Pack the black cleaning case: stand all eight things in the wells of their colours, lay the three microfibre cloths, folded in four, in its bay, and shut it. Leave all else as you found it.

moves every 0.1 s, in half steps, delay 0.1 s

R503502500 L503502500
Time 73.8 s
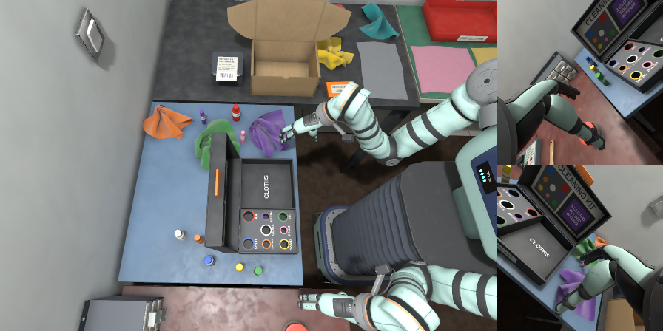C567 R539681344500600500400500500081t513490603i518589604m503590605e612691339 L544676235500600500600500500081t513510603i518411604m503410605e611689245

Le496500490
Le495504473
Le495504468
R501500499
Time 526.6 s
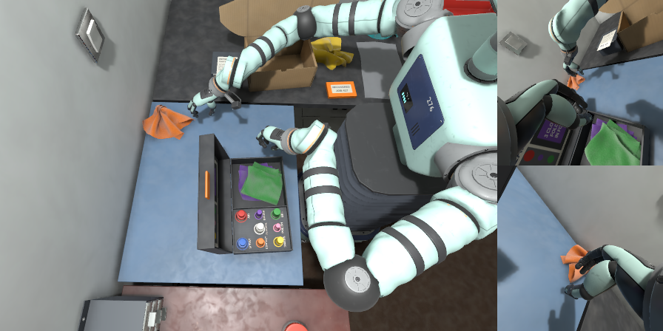C567 R463694375492600499401492486034t513516605i518563605m503562605e546651429 L516674335493600505582509443010t513472604i518449605m504450605e544626245

B534500500
B522500500
hold
hold
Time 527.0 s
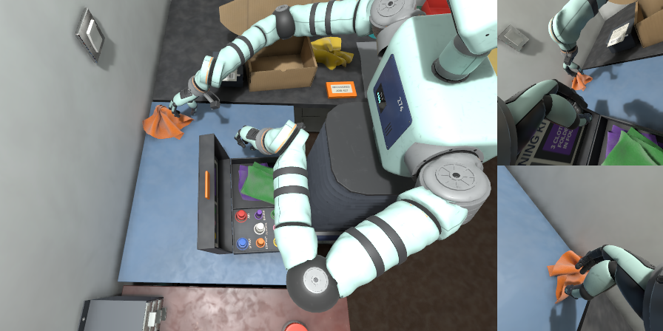C567 R448694375492600499401492486034t513516605i518563605m503562605e531651430 L501674335493600505582509443010t513472604i518449605m504450605e529626245

Rt500501500 B500500500
R503502500501498501500t500505500i500496500m500495500
R497510500503494500500
R500512503507488501500
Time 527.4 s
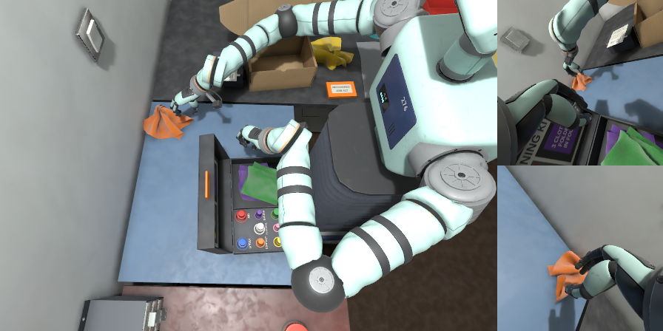C567 R449694375491600499402491485030t513518605i518561605m503560605e530651430 L502674335492600505582509443010t513472604i518449605m504450605e529626245

R507510504511484503500i500499500m500499500
R513512504514480503500t500508498i500496499m500498499
R513514504514476503500t500501500i500500501m500499500
R510516504514474503500t500507498i500496499m500497499
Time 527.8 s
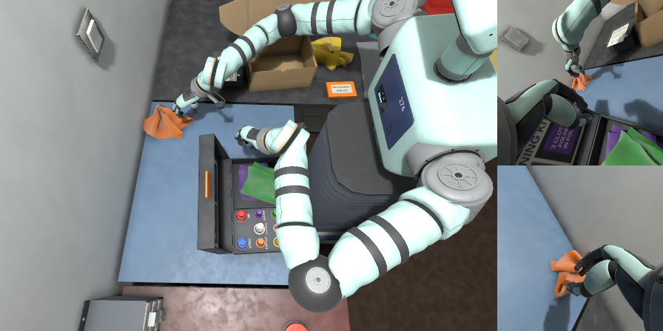C567 R450696376489599507405491471021t513524604i518558605m503557605e531651431 L501674335493600505582509443010t513472604i518449605m504450605e529626245

R510518504517474502500t500496501i500500501m500501501
R510518504517474502500
R511516503516474504500
R513516504516474504500
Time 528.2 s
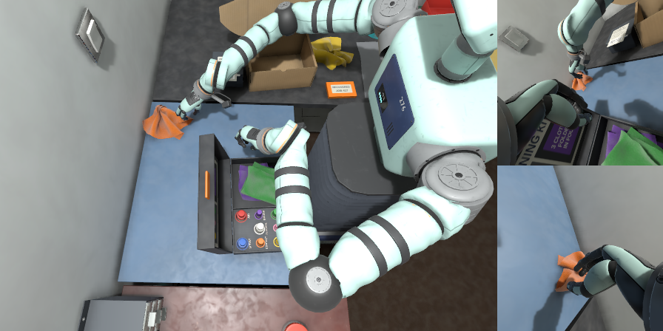C567 R451700377484597517413494451022t513522604i518557605m503557605e531650433 L501674335493600505582509443010t513472604i518449605m504450605e529626245

R511516505516474504500
R510518504516476504500
R507522501516476507500
R504528501516476510500
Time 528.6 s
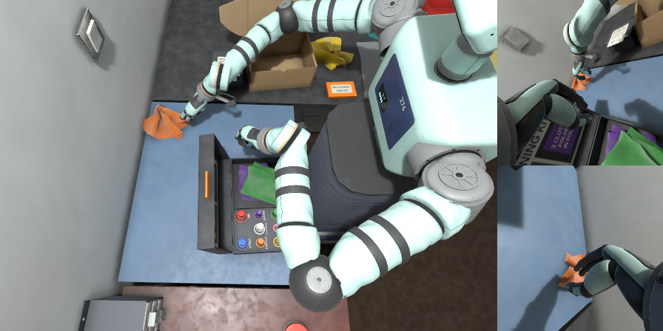C567 R453704378476594525425498434024t513521605i518557606m503558606e532650434 L501674335493600505582509443010t513472604i518449605m504450605e529626245

R501530501514478511500
R501528499512480511500
R501522499509484511500
R501516499507490510500
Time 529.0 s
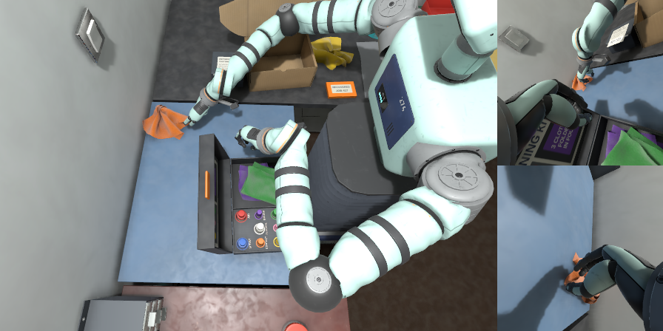C567 R453709378464589529437500423024t513521605i518557606m503558606e533652434 L501674335493600505582509443010t513472604i518449605m504450605e529626245

R501510499506494506500
R503506500501496501500
hold
R501500501
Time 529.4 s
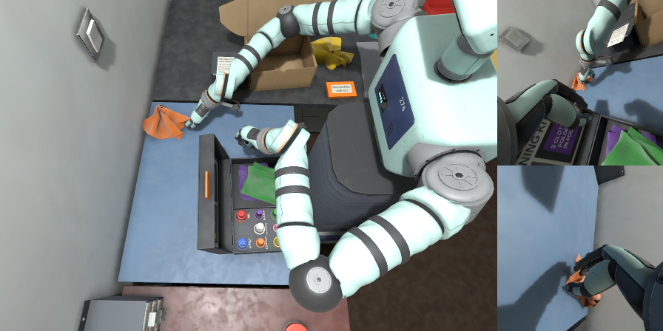C567 R452711378460587530440500420024t513521605i518557606m503558606e534654434 L501674335493600505582509443010t513472604i518449605m504450605e529626245

hold
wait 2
R500502500
R499504501
R497506503
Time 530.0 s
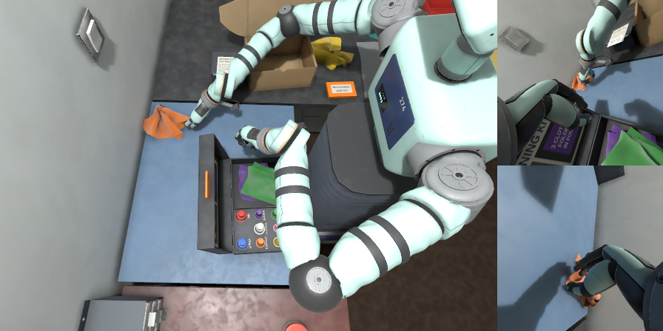C567 R452711379460587530440500420024t513521605i518557606m503558606e534654434 L501674335493600505582509443010t513472604i518449605m504450605e529626245

R496506504
R493508504
R492510506
R492510506
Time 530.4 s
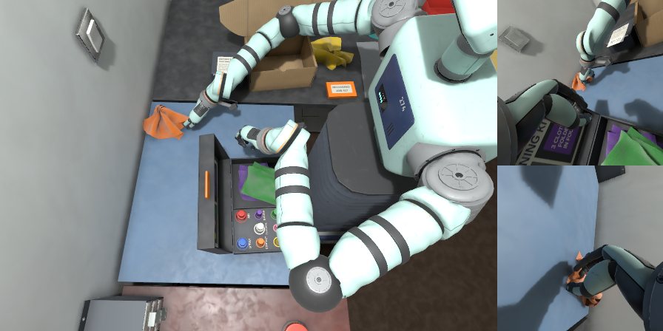C567 R451713380460587530440500420024t513521605i518557606m503558606e533654433 L501674335493600505582509443010t513472604i518449605m504450605e529626245

R490508507
R490504507
R492502506
R493500507
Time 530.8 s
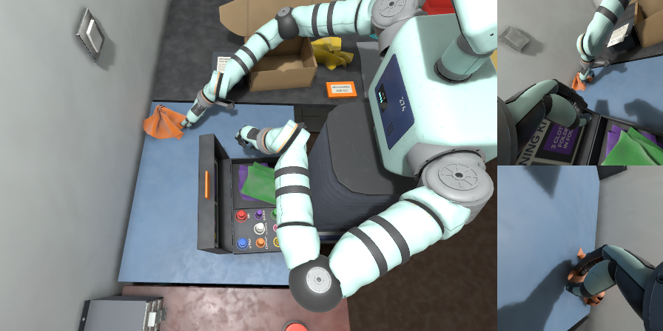C567 R448714381460587530440500420024t513521605i518557606m503558606e532654432 L501674335493600505582509443010t513472604i518449605m504450605e529626245

R493500507
R493502507
R494502506
R497500503
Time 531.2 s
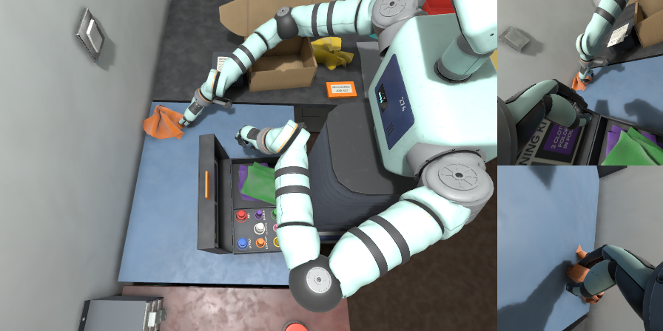C567 R446714383460587530440500420024t513521605i518557606m503558606e532653431 L501674335493600505582509443010t513472604i518449605m504450605e529626245

hold
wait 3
R501502501
hold
R503500500
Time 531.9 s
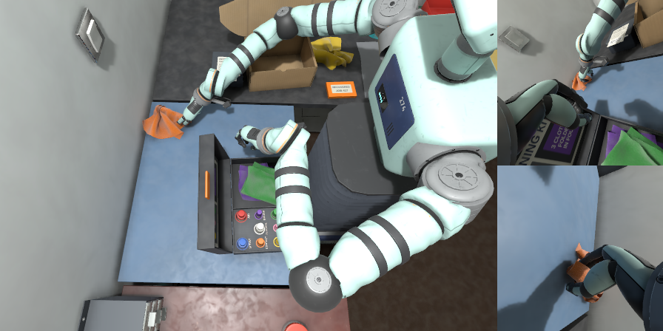C567 R445714383460587530440500420024t513521605i518557606m503558606e532653431 L501674335493600505582509443010t513472604i518449605m504450605e529626245

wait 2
Rt500504500i500496500m500497500
Rt500506500i500494500m500494500
Ri500494500
Rt500505500i500494500m500494500
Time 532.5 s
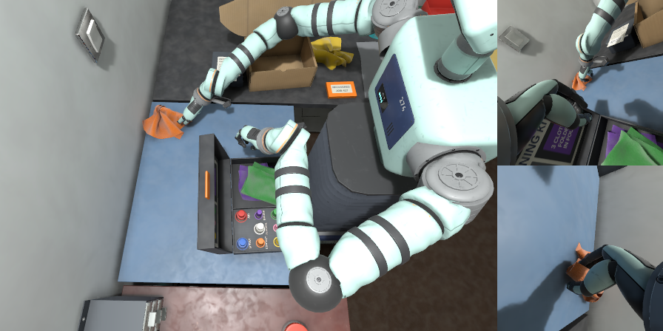C567 R445714383460587530440500420017t513525605i518553606m503554606e532653431 L501674335493600505582509443010t513472604i518449605m504450605e529626245

Rt500505500i500494500m500494500
Rt500505500i500493500m500494500
Rt500505500i500493500m500494500
Rt500505500i500493499m500494500
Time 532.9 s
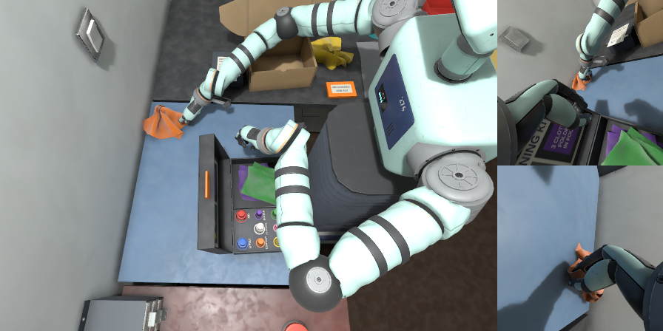C567 R445714383460587530440500420006t513529605i518548606m503548606e532653431 L501674335493600505582509443010t513472604i518449605m504450605e529626245

Rt500505500i500493498m500494499
Rt500506500i500493498m500494499
Ri499497499m500497499
Rt501514495i498491496m501495497
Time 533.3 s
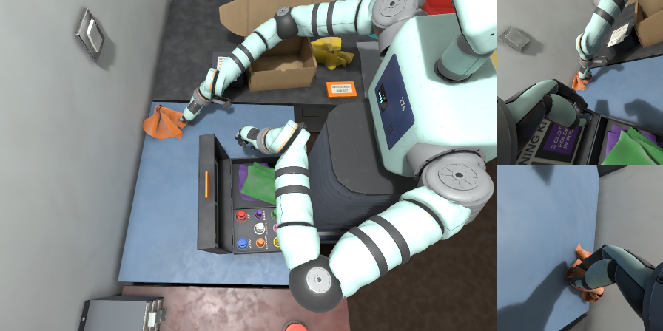C567 R445714383460587530440500420000t513531606i519543606m503542606e532653431 L501674335493600505582509443010t513472604i518449605m504450605e529626245

R503502500t502524490i497484493m501491496
Rt504530485i497480490m501489494
Rt504530486
hold
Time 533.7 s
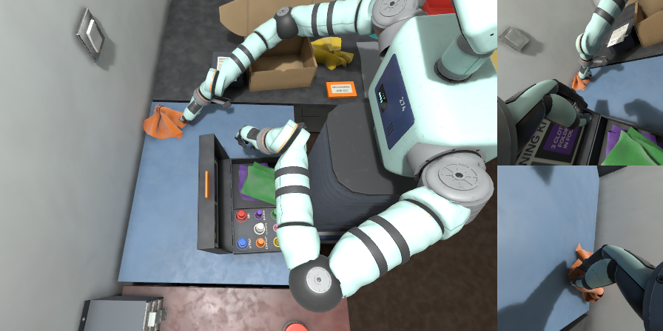C567 R445714383460587530440500420000t511533605i518539604m504541606e532653431 L501674335493600505582509443010t513472604i518449605m504450605e529626245

Ri497486492
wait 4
R503500500
R503498500
R503494500
R504490498
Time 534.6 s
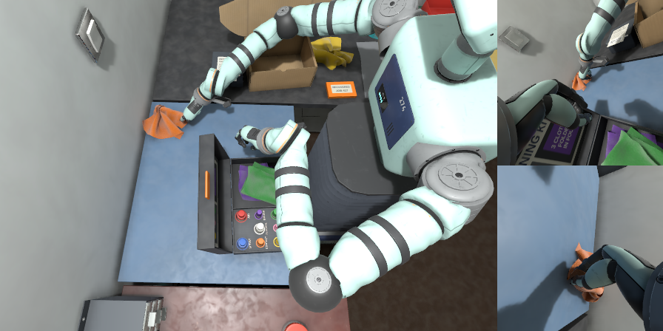C567 R445714383460587530440500420000t511533605i518538604m504541606e532653431 L501674335493600505582509443010t513472604i518449605m504450605e529626245

R507486498
R507484498
R507484498499502499500
R507480498497506497500
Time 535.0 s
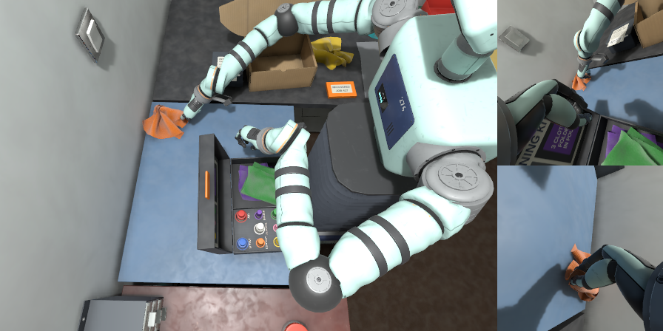C567 R446711383460587530440500420000t511533605i518538604m504541606e532651433 L501674335493600505582509443010t513472604i518449605m504450605e529626245

R508474497493514496500
R511468497488520492500
R513464498487522490500
R513464498486524489500e494478506
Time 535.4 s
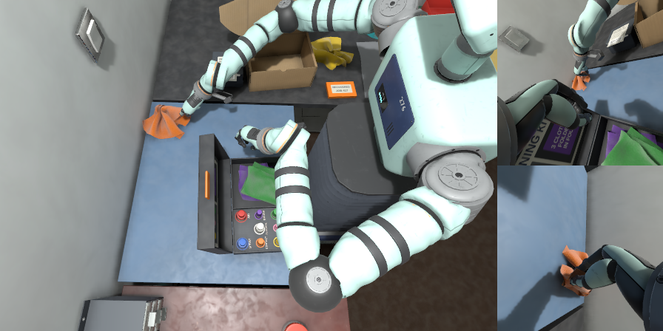C567 R448705383466590528432498426000t511533605i518538604m504541606e532650434 L501674335493600505582509443010t513472604i518449605m504450605e529626245

R513464498487524488500
R514464497487524488500
R514464497486524489500
R513464498486524489500
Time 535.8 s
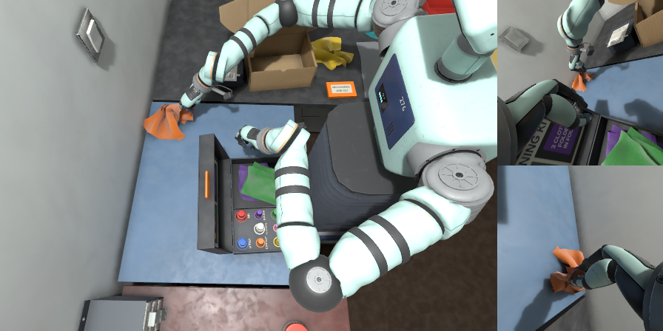C567 R451696382481595523418498442000t511533605i518538604m504541606e531645436 L501674335493600505582509443010t513472604i518449605m504450605e529626245

R511470497488522489500
R511476497491518492500
R507482498493512496500
R506490500496508496500
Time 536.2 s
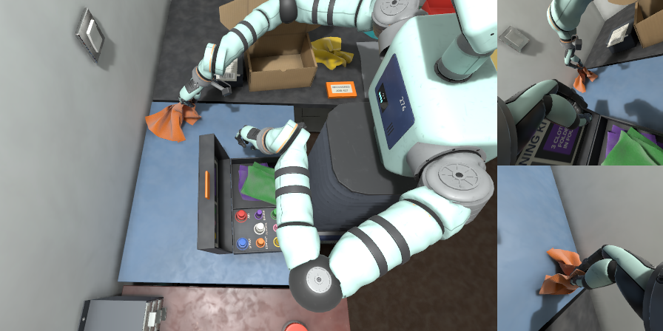C567 R453690382491598517410499455000t511533605i518538604m504541606e531643437 L501674335493600505582509443010t513472604i518449605m504450605e529626245

R504496498
R503498500500500500500
hold
hold
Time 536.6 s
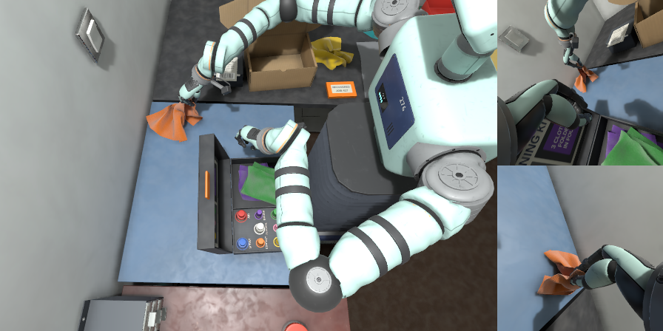C567 R454688381493599516409500457000t511533605i518538604m504541606e531642437 L501674335493600505582509443010t513472604i518449605m504450605e529626245

hold
B499500500
B491500500
B477500500
B463500500
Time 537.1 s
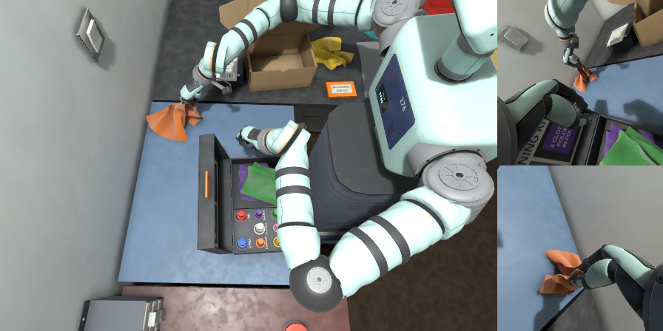C567 R455690381493599516410500457000t511533605i518538604m504541606e532642437 L503674335493600505582508443010t513472604i518449605m504450605e531626245

B453500500
B447500500
B447500500
B453500501
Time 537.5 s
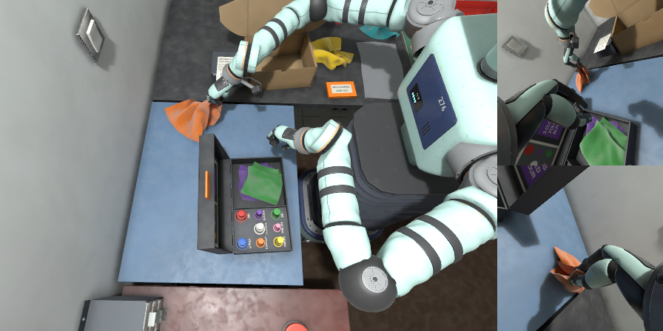C567 R479688382492598516410499457000t511533605i518538604m504541606e552642438 L526673335492600505582509443010t513472604i518449605m504450605e550625245

B464500501
B478500500
hold
hold
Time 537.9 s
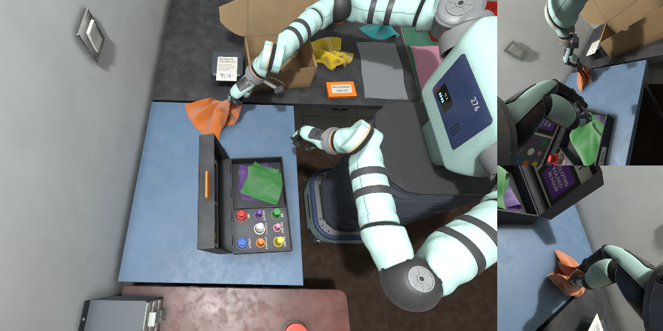C567 R492688381492598516410499457000t511533605i518538604m504541606e568642437 L540673335492600505582509443010t513472604i518449605m504450605e566626245

hold
hold
hold
hold
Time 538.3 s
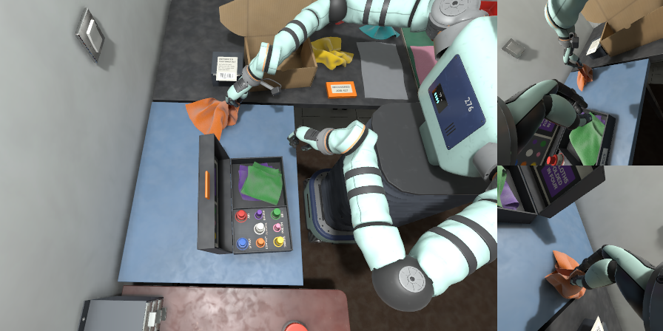C567 R491689381493599516410500457000t511533605i518538604m504541606e568642437 L538674335493600505582509444010t513472604i518449605m504450605e567626245

hold
hold
hold
hold
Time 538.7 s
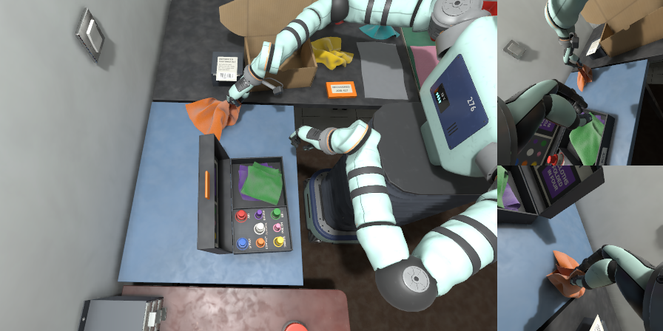C567 R491689381492598516410500457000t511533605i518538604m504541606e568642437 L539674335493600505582509443010t513472604i518449605m504450605e567626245

hold
R507492501
R510486501500502500500
R514476503497502500500
